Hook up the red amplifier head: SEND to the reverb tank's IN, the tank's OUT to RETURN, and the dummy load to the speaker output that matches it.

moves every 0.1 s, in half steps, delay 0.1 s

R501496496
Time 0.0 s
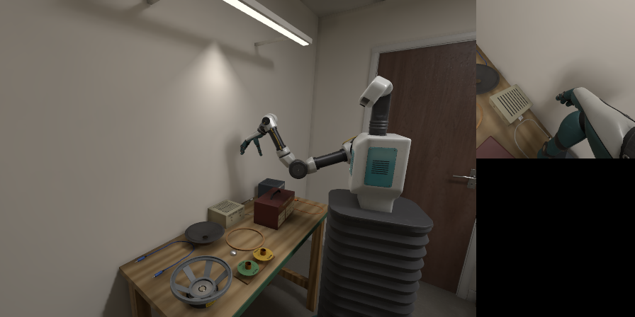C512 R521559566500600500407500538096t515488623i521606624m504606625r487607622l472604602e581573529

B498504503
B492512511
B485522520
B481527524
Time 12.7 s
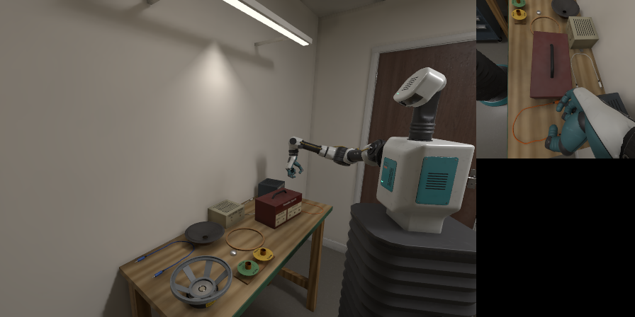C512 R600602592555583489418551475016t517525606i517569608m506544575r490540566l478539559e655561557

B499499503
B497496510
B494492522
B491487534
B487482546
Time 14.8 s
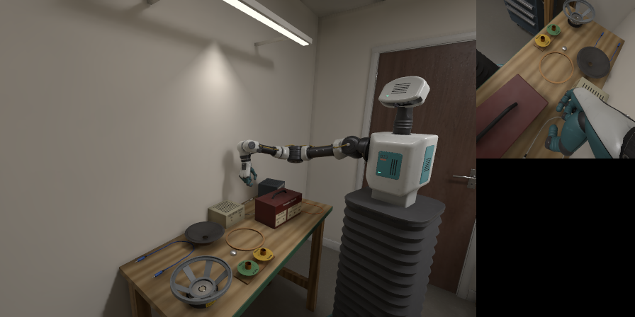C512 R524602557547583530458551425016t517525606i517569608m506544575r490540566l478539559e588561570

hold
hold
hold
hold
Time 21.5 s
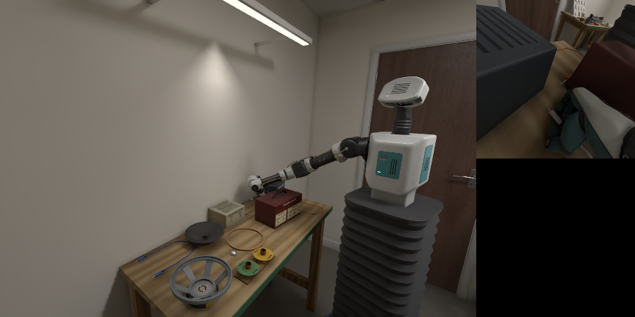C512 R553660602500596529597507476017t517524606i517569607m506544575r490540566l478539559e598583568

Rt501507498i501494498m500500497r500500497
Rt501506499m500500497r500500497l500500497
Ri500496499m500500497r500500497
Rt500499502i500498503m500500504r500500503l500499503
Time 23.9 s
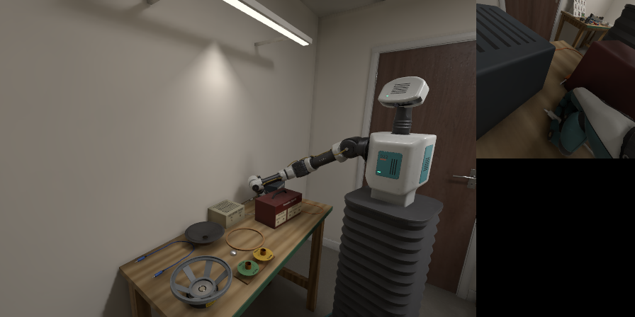C512 R553660601500596528597507476002t518534606i519557607m507544564r490542557l479541552e599583569

R503492497502502501500t501505498i500496498
R499484497504508501500t501508496i501493496m500501500
R495474496508514502500t501507497i501494497m500501499r500501499l500501499
R491466495511520506500t501504498i501496498m500500498r500501498
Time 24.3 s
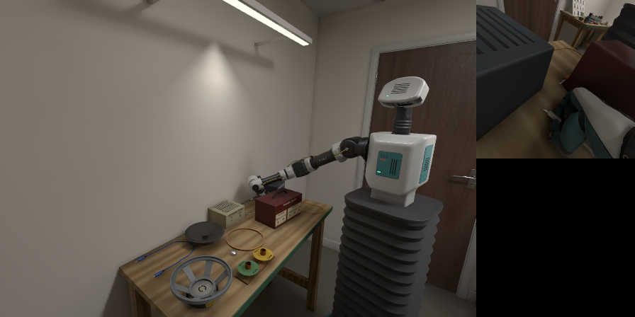C512 R553659601501596529596507474001t517535606i519557607m507545565r490542558l478541553e598583569

R487456494513526506500
R484446491516534509500m500500499
R476434484520542511500
R469422479523548514500
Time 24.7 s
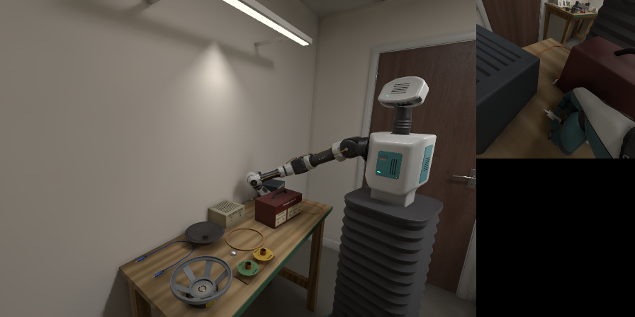C512 R550652601502593537590514458001t517535606i519557607m507545563r490543556l478542551e597578571

R459412470522552516500
R455410462522554518500
R454410454521556519500
R454412447519554519500t501505499i500496498
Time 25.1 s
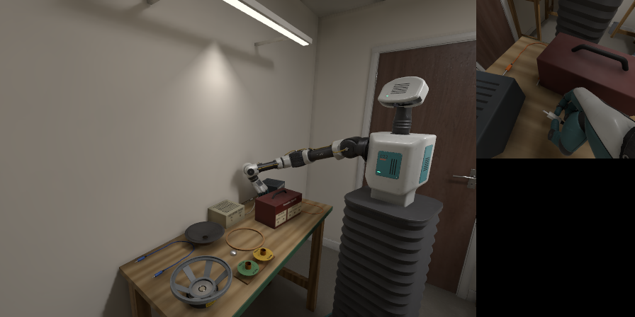C512 R542635596509586550568531434001t518535605i519557607m507545563r490543556l478542551e594568574

R455414439517554520500
R458420430513554519500
R460420428508556520500i501495498
R462420429503556518500t501505497i501494497
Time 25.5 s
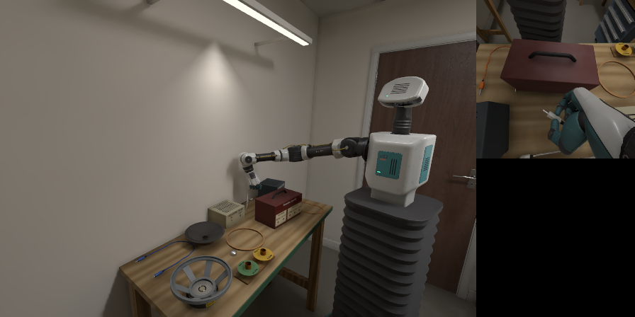C512 R532619585518582555534547419000t518536606i518557607m507545563r490543556l478542551e590561574

R462416435500556519500t501505498i501495497
R462412442496556518500t501506497i501494496
R462406448492556518500t501505498i501495497l500500499
R465404453488556517500t501506497i501494497
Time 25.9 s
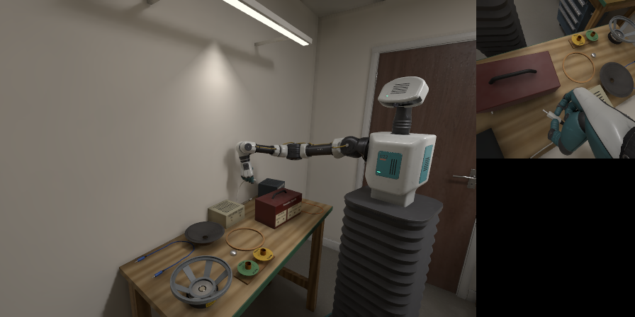C512 R523602572527584547494550413000t518536606i519557608m507545563r490543556l478542551e587557572

R465400457486556517500t501507496i501493496
R469400460484556516500t502509496i502492495
R470398463482554517500t502510495i502491494
R474396469482550515500t502511495i502489494
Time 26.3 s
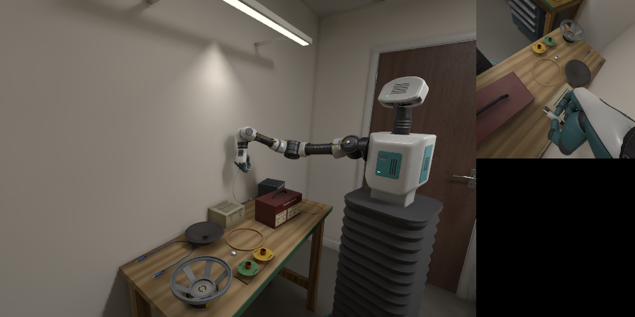C512 R515583562531591526456539419000t518536606i519557608m507545563r490543556l478542550e584554570

R478392472482550515500
R481392473482548515500
R485392476484548518500t501511494
R488390477486548518500
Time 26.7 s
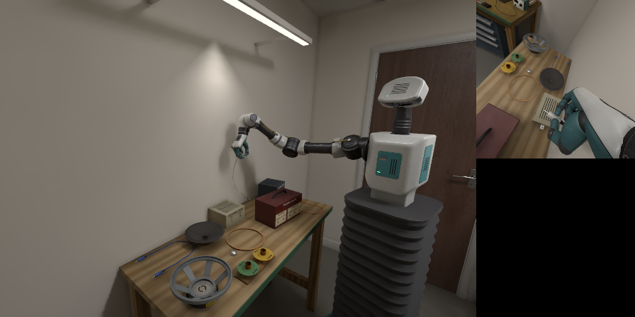C512 R509562556526596505426523436000t518536606i518556608m507545563r490543556l478542550e582550568

R492388480487548521500
R496388480488548524500
R498388480489548528500
R502390482488550530500
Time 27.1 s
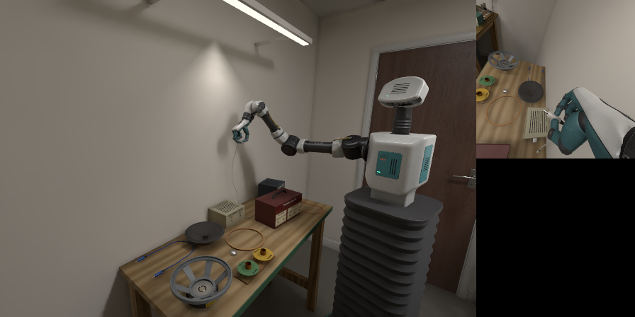C512 R506540551510599489407505463000t518536606i519557608m507545563r490543556l478542550e580547566

R505390485488550532500
R509396486487550534500
R511402485486548536500
R515406486486548537500
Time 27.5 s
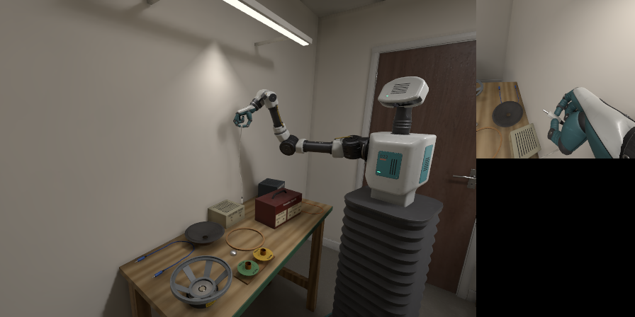C512 R505518548483597482402482498000t518536606i519556608m507545563r490543556l478542550e577546562

R518412483481546538500
R519420479478542537500
R518428470473540538500
R517438459469538536500
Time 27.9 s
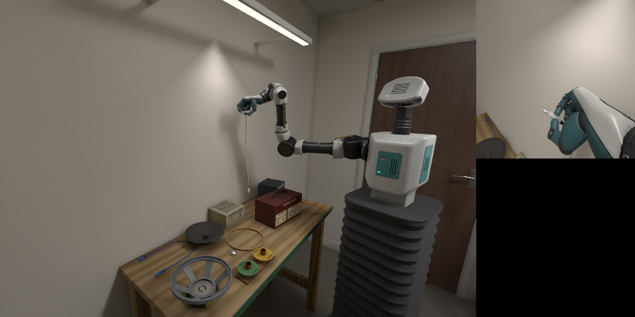C512 R507501545452585480415459532000t518536606i519556608m507545563r490543556l478542550e572547554

R513452445464536534500
R507466433459534529500
R502478423455532523500
R495490417452530518500
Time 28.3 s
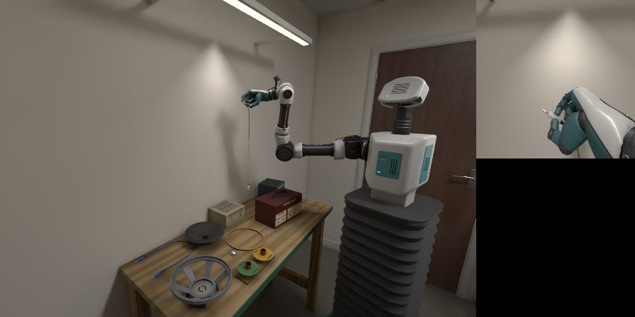C512 R509490536428565477438453563000t518536606i519556608m507545563r490543556l478542550e565550534

R492498413449532515500
R488502408448534511500
R487502403451536509500
R488500401455536509500
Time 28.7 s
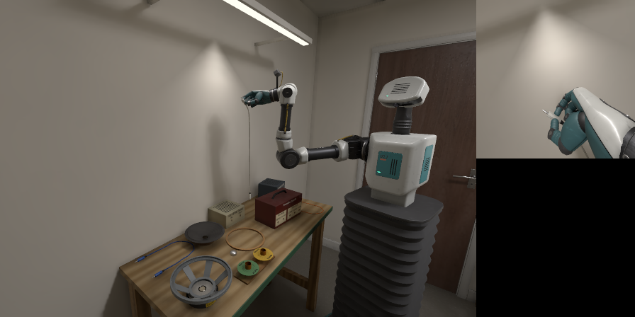C512 R506489518415547474459475588000t518536606i519556608m507545563r490543556l478542550e563552504

R493498405464534507500t501510495i502490494
R499494420475530507500t501506497i501493496
R503492446486520506500t501505498i501494497
R504494476t501504498i501495497
